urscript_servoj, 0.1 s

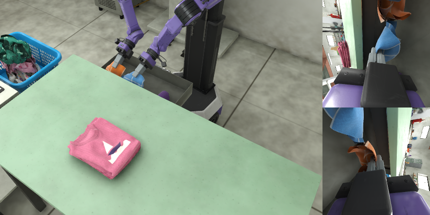R joints 96 -10 9 103 -148 -81 105, 517 -133 761, 87 8 -49, 49 4 87, 6. L joints 84 -6 33 93 -139 -88 80, 496 0 760, 86 -7 -50, -50 4 -87, 6. Torso joints 783. Base. Camera 1268 846 1835, -49 -43 -76, -65 76 0
servoj([1.6695, -0.1700, 0.1562, 1.7907, -2.5789, -1.4098, 1.8383]) # right
rq_move(238) # right
servoj([1.4644, -0.1095, 0.5813, 1.6147, -2.4310, -1.5285, 1.4040]) # left
rq_move(239) # left
set_torso([0.783])
set_base([0.000, 0.000, 0.0000])

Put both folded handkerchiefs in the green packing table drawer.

servoj([1.6656, -0.1713, 0.1486, 1.7665, -2.5911, -1.3824, 1.8323]) # right
rq_move(244) # right
servoj([1.4629, -0.1152, 0.5766, 1.5884, -2.4378, -1.4996, 1.3913]) # left
rq_move(242) # left
set_base([0.000, 0.000, -0.0004])
